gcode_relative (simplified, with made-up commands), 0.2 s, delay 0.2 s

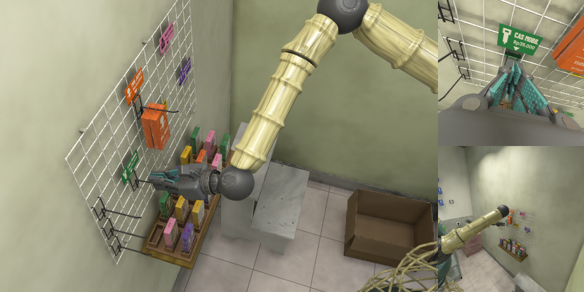R 953 -102 388, 90 -21 -39, -23 -97 -1, 3. Base. Camera 740 496 1301, 5 -62 -78, -100 -8 0

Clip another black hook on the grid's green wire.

G91 G1 X-0.7 Y0.8 Z-4.2 A-0.3 B-0.5 C0.1 S0.0
